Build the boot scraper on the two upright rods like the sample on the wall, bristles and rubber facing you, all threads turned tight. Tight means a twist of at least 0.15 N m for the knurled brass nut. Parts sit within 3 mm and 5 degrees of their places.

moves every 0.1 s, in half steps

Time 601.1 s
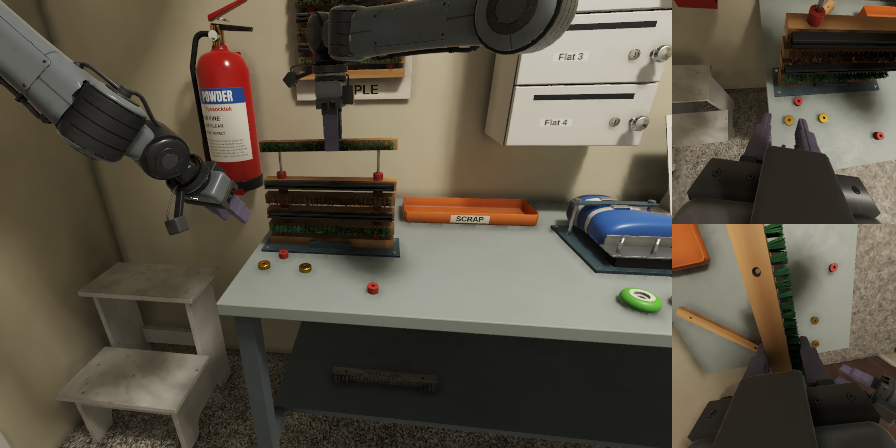C524 R497536437502600495486495401044e557481374 L447562410526574561592500461036e374462375

R500504504
hold
hold
R501518502505500501500
R501536502509500504500
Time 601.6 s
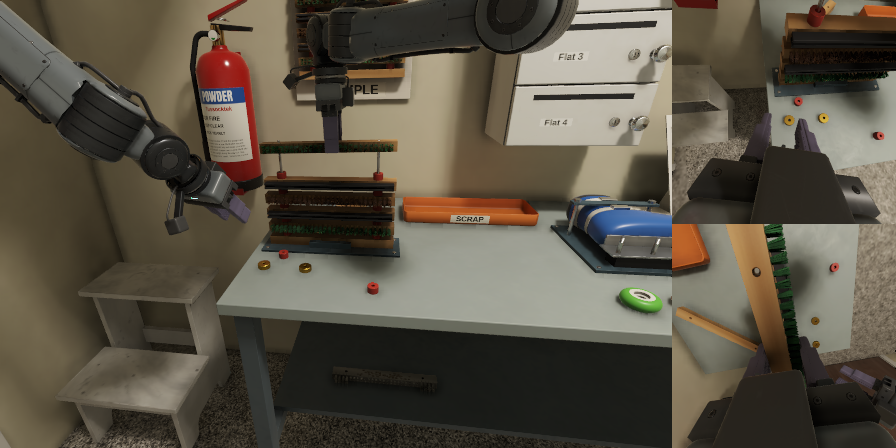C524 R497538437502600497486497401044e558481374 L447562411526574561592500461036e374462375

R502542499
R502540499504500502500
R500534500
R500528500500500500514
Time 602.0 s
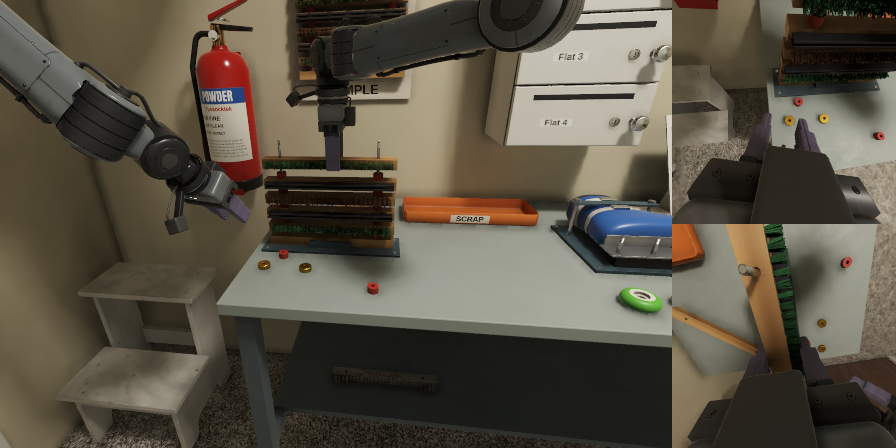C524 R497547437500600500486500401044e557481371 L447562411526574562592500461036e374462375

R499516498
hold
hold
hold
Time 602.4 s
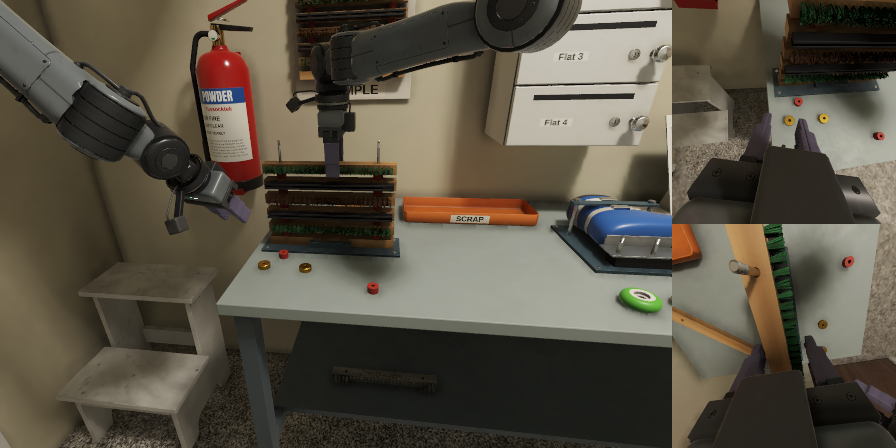C524 R497549437501600500486500401058e556481371 L447562411526574562592500461036e374462375

hold
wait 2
R502478499 L512508512
R507458496501496502478 L525518522501500502500
R528460485504480500500 L542536535
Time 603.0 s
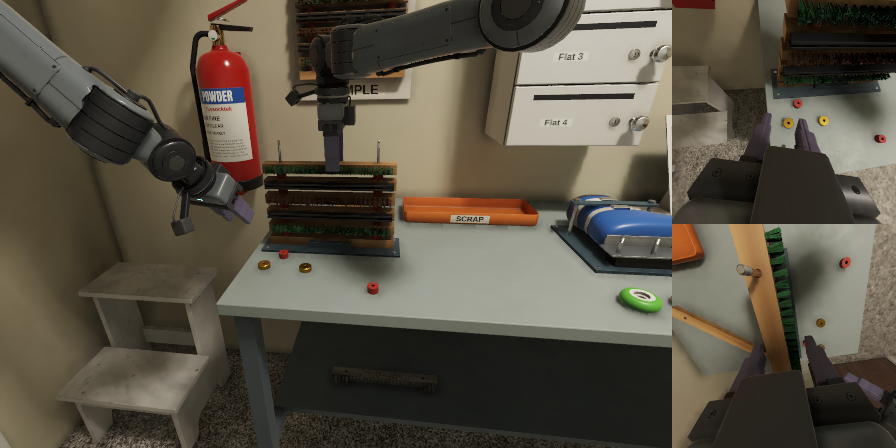C524 R497544437500600500487500401058e558480370 L450564413526574562592501461036e376464375

R547472466506464499500 L552552539
R574486448512446500500 L552564539499502498500
R589496434515432502500 L545568536
R593504427515424502500e583424391 L536554528
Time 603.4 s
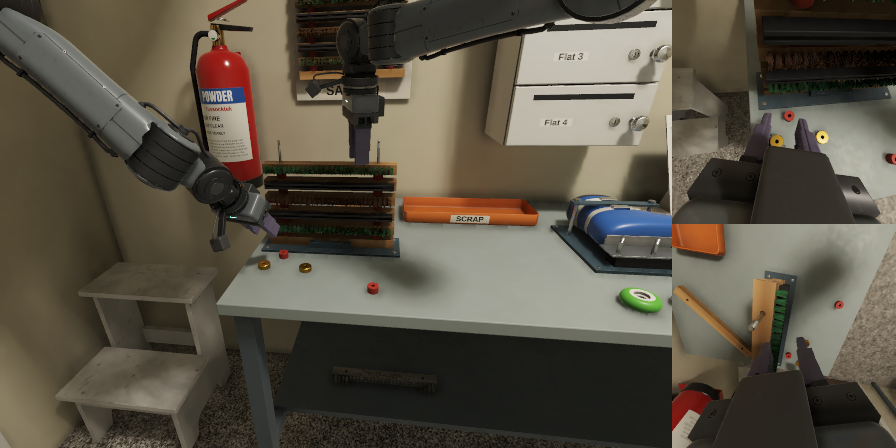C524 R512540426498600509526509404036e576472357 L460577422527574562592500460036e390473379

R590510429515422502500e579414403 L527536521
R577524430515422502500e603410458 L514524515498498501500
R562540432519422500500e614418510 L509514511
R537564442523428495500e573452523 L510508508
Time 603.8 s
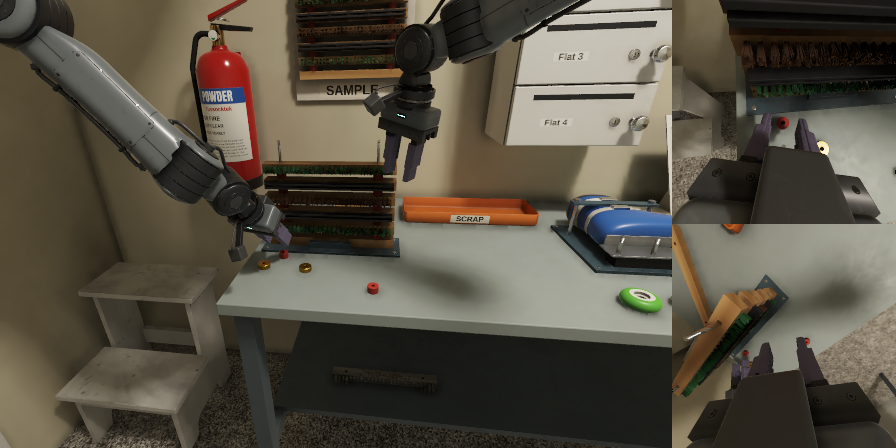C524 R529545410489598518576520438036e597453346 L465583425526574562592500461036e397476380

R509584450527436491500 L502506503
R484596458533444485500
R466602464537450480500 L500500500
R454600463542456477500
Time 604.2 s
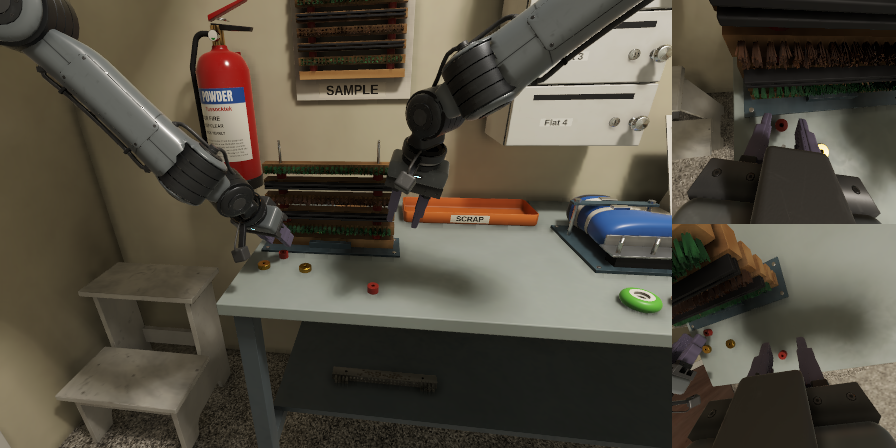C524 R528566401488593535596519481036e593458347 L466584426526575561592500461036e398477381

R447592460546462476500
R451568462541470479500
R457546468533478482500
R472528477525488487500
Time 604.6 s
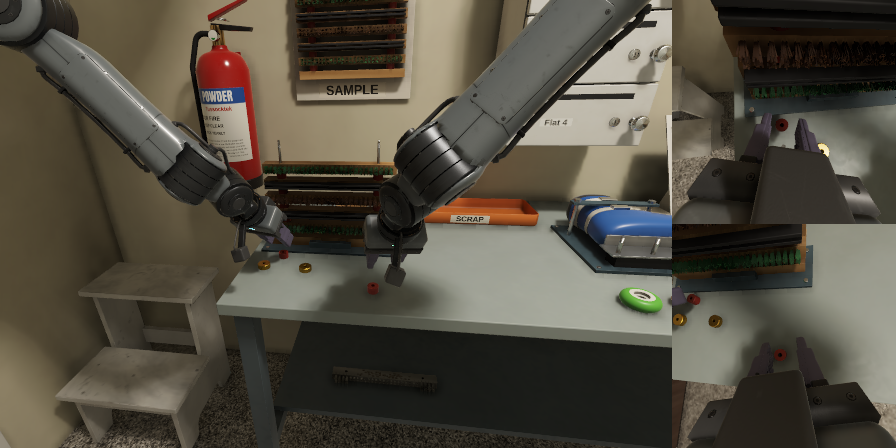C524 R517582393491580560600505509036e570469344 L465584426526575561592500461036e398477381

R481516484516494492500
R491508489508496498500
R497504495504498500500
R500502500502500499500
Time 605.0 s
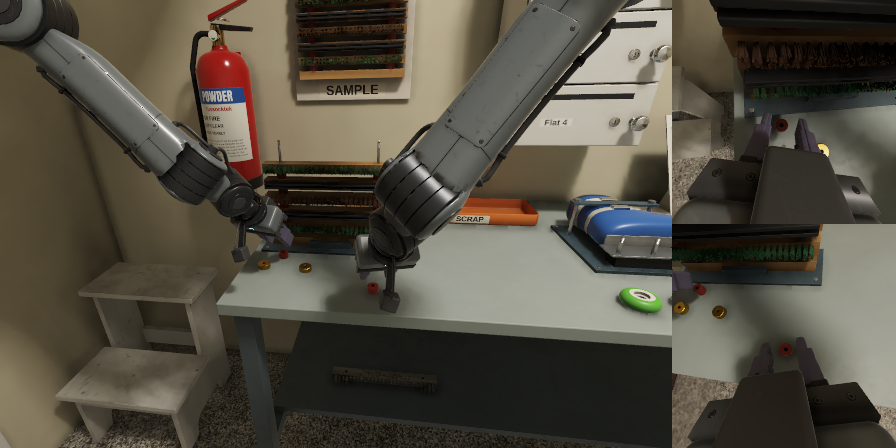C524 R515584390491574566599500513036e563471344 L466584426526575561592500461036e398477381

R497502499
hold
hold
R500512507 L502512508
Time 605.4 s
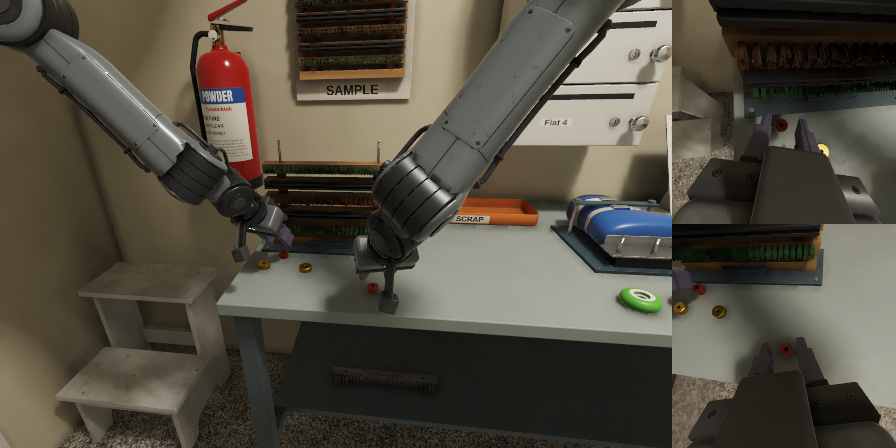C524 R514584390492574566599500512036e562471344 L465584426526575561592500461036e398477381

R498524515 L505524516
R498528520 L506528517
R498530515 L505530511
R497526507 L503526505
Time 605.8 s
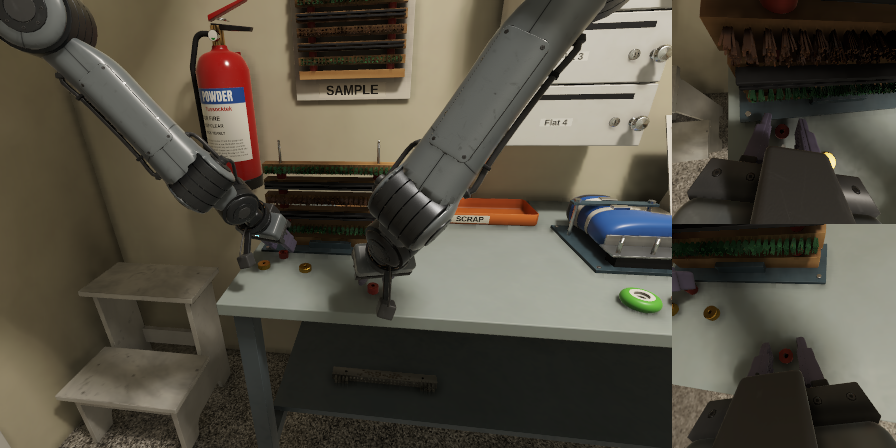C524 R514590393492574566599500512036e557474347 L467590429526574562592500461036e403479383

R499520503 L499520503
R501512502 L498512501
hold
hold
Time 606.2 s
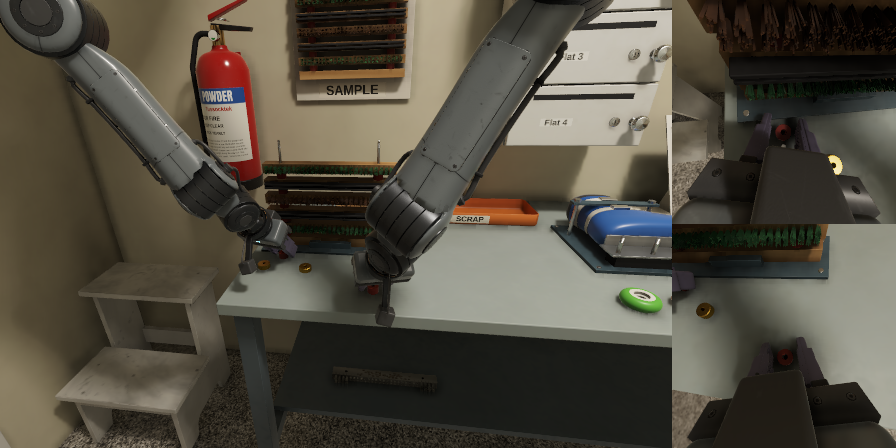C524 R514593394492574566599500512036e554475349 L467593429526574562592500461036e406479384

R499500498500500500476 L502500499500500500476
L500500500
hold
hold
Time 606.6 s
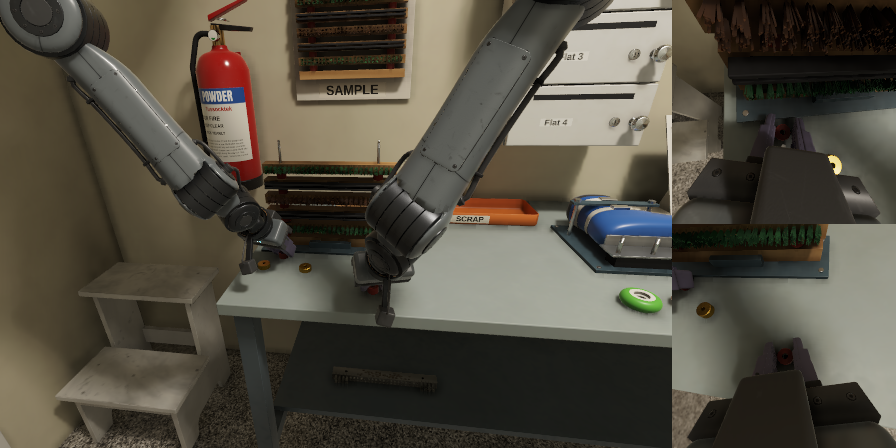C524 R514593394492574566599500512021e554475349 L467593429526574562592500461022e406479384

hold
hold
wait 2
R499480503 L500480500
R500458504 L499454498e457488498
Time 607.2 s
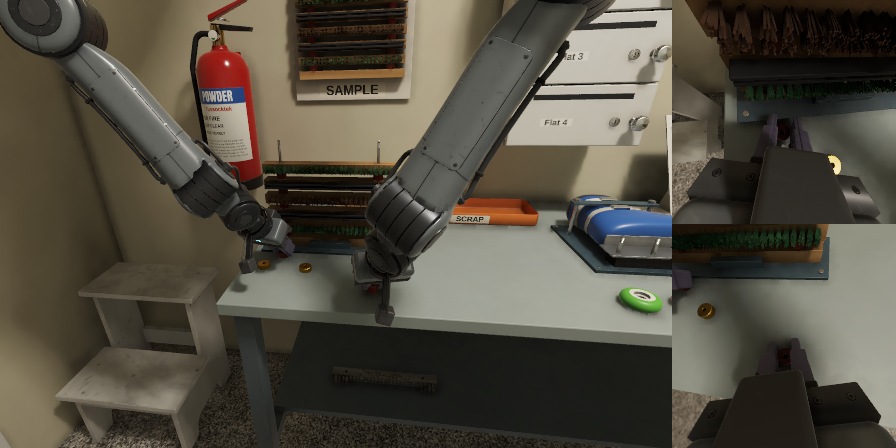C524 R514591394492574566599500512021e556474348 L467591429526574562592500461021e405479383

R503436517e566480490 L496426493502500499500e436480492
R506420536 L493404488e427472484
R507408550 L493388488503498498500e426468482
R507404557 L494382490e434468484
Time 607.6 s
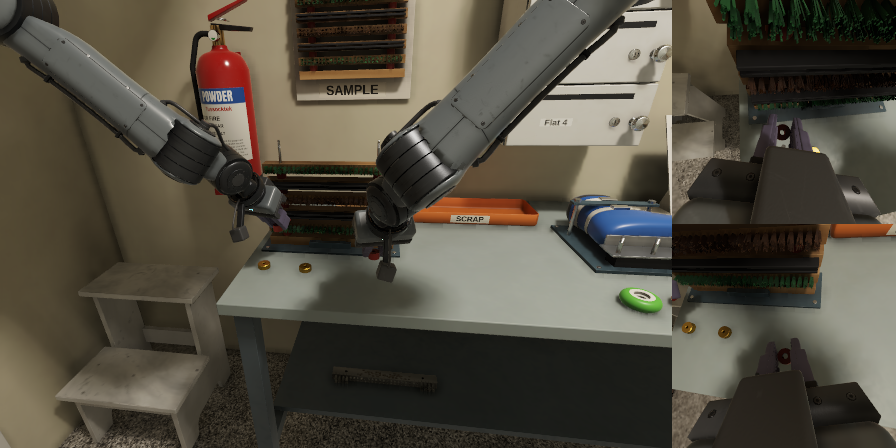C524 R515575401492575566599500512021e571469346 L465571427526574562592500462021e389473381

R508402559501500497500 L496380493501498502500e444468485
R510400559 L499378503499498503500e455470488
R515400559 L503382520498498501500e465478496
R516402561503498501500 L507390538e474486504
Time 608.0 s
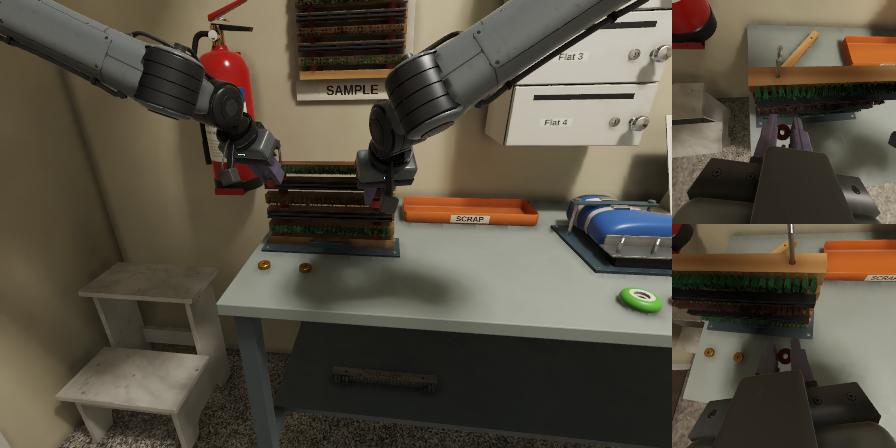C524 R517553413493575566599499512021e584464347 L465545428525575561593500463021e378467379

R514406569 L508402559e486494516
R511412573 L508416570502502499500e491500524
R508420575501502502500 L506438567e497506525
R507430569 L505460551503502501500
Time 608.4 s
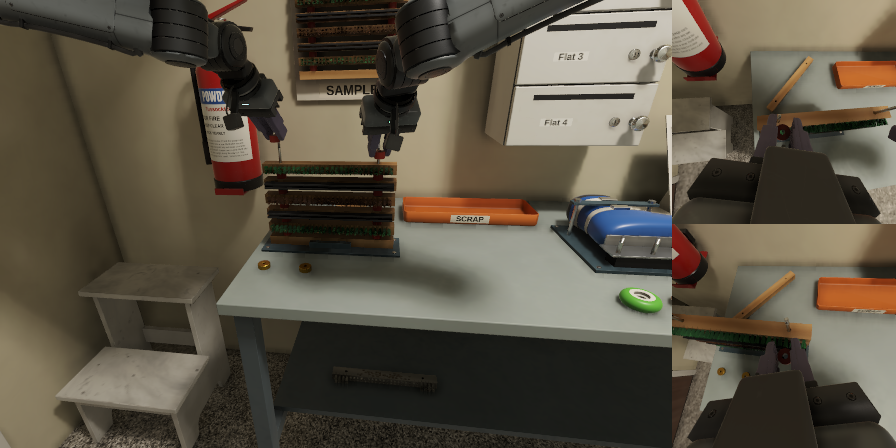C524 R520533428492574566599500513021e591461351 L467527441526575561592500462021e376466383

R506446555 L505484532
R502464538 L503504517
R500486523 L499512505
R499504514 L500508500
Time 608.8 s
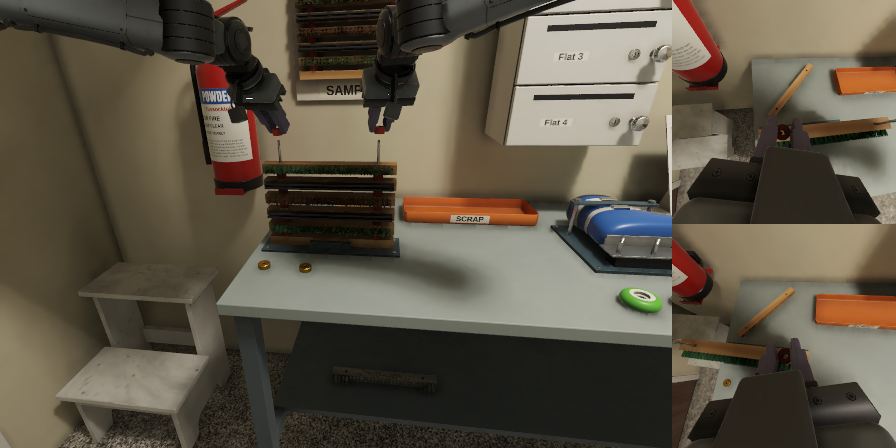C524 R520525438492574566599500512021e592462354 L467526445526574562592500461021e376467385

R500510504
R500508500
L500502500
hold
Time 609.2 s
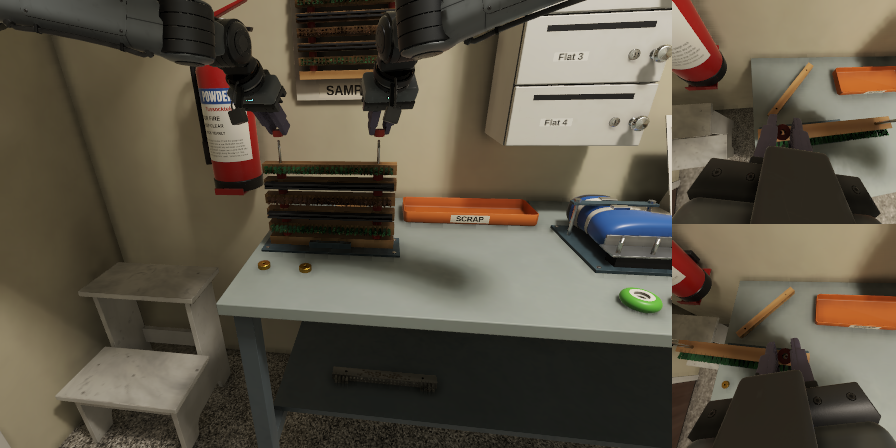C524 R520526438492574566599500512021e591463355 L467526445526574562592500461021e376467385

hold
hold
R500506500 L500504500
R499512503 L499510503
R499516503 L499514503
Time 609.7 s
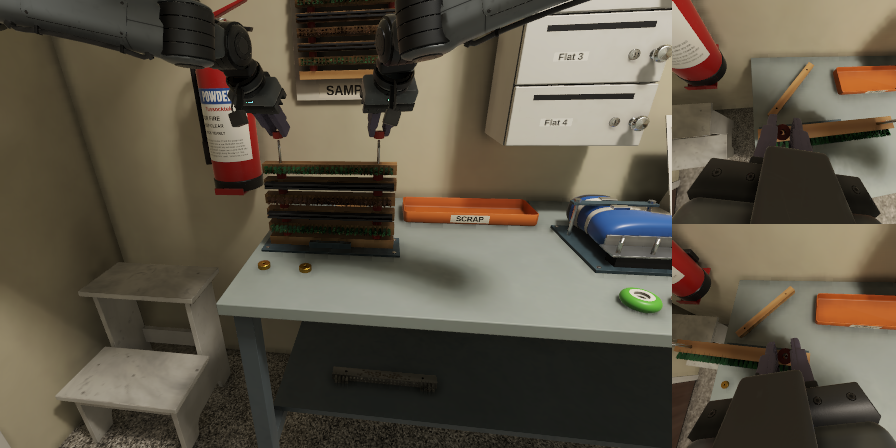C524 R520528438492574566599500512021e591463355 L467528446526574562592500461021e376467386

R501516502 L500516500
R501516497505500501500 L501516497505500497500
R500514496510500501500 L500514496509500495500
R500516496507500500500 L497516495
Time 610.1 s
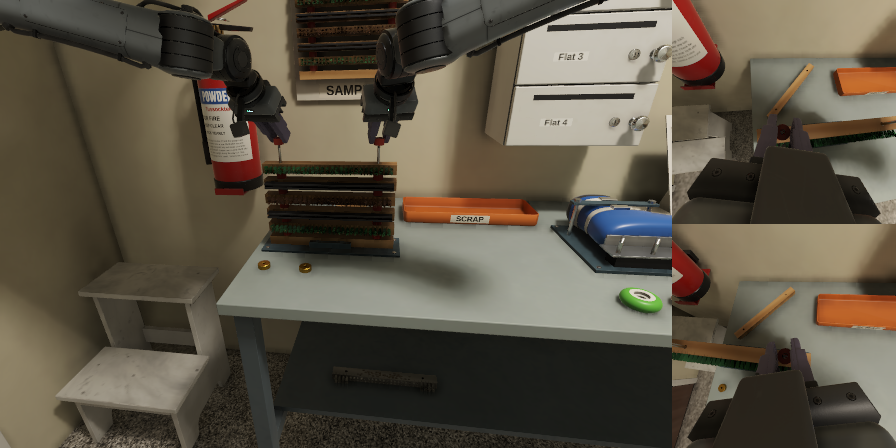C524 R520531438491571569599500512021e591463355 L467531445527571565592500462021e376467386

R501518497 L498520497
R501524497496500500500 L499524498497500502500
R500526500493500500500 L500526500493500504500
R499526503492500498500 L501526502493500504500
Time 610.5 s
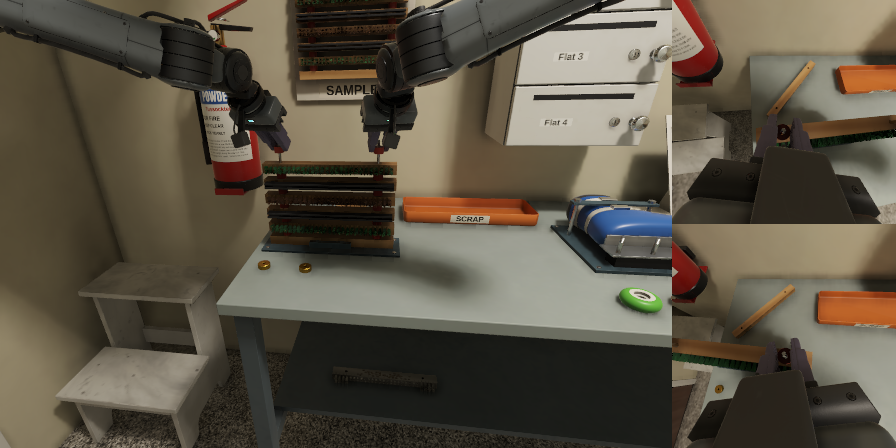C524 R520536438491572568599500512020e590464356 L467536446526573563592500462021e377468386

R499524503495500499500 L501526502
R500522500 L500522500497500499500
R500518500498500501516 L500518500497500499515
R500510500
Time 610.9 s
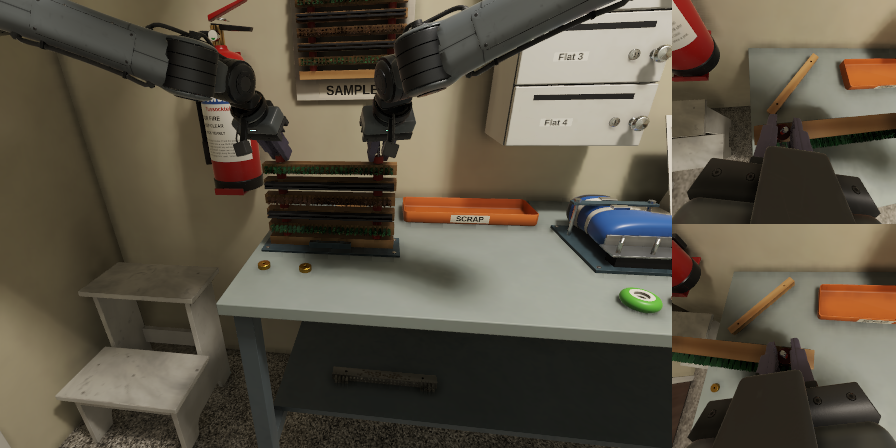C524 R520541438492574566599500512020e589465357 L467541446526574562592500462021e378469387

hold
hold
hold
hold
